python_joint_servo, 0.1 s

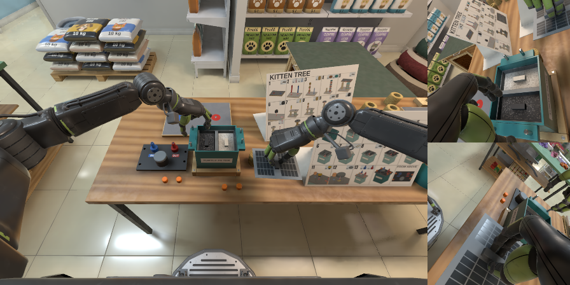R joints 70 61 -84 102 110 -58 -60, 415 -207 173, -1 0 -100, 0 100 0, 10, tips 15 33 125, 23 59 125, 6 58 126, -10 41 59, -22 40 53. L joints 73 36 -80 92 81 -54 -8, 524 61 208, 0 -1 -100, -49 87 -1, 67, tips 15 -6 124, 23 -88 126, 7 -88 126, -10 -40 66, -21 -39 60. Torso joints 469. Base. Head 0 52. Camera 99 -1 681, 61 0 -79, 0 -100 0
right.servo_j([1.226, 1.070, -1.474, 1.787, 1.928, -1.020, -1.054])
right.gripper.move(0.010)
right.move_thumb(0.015, 0.033, 0.125)
right.move_index(0.023, 0.059, 0.125)
right.move_middle(0.006, 0.058, 0.126)
right.move_ring(-0.010, 0.041, 0.059)
right.move_little(-0.022, 0.040, 0.053)
left.servo_j([1.282, 0.628, -1.392, 1.606, 1.417, -0.934, -0.133])
left.gripper.move(0.067)
left.move_thumb(0.015, -0.006, 0.124)
left.move_index(0.023, -0.088, 0.126)
left.move_middle(0.007, -0.088, 0.126)
left.move_ring(-0.010, -0.040, 0.066)
left.move_little(-0.021, -0.039, 0.060)
torso.move(0.469)
base.move(0.000, 0.000, 0.000)
head.move(0.000, 0.909)

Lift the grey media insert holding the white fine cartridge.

right.servo_j([1.154, 1.054, -1.502, 1.740, 1.913, -0.956, -1.125])
right.gripper.move(0.000)
right.move_thumb(0.014, 0.040, 0.123)
right.move_index(0.024, 0.058, 0.125)
right.move_middle(0.006, 0.053, 0.124)
right.move_ring(-0.011, 0.042, 0.058)
right.move_little(-0.021, 0.040, 0.053)
left.servo_j([1.290, 0.548, -1.370, 1.505, 1.545, -0.985, -0.363])
left.move_thumb(0.015, -0.006, 0.125)
left.move_index(0.024, -0.088, 0.125)
left.move_middle(0.007, -0.088, 0.125)
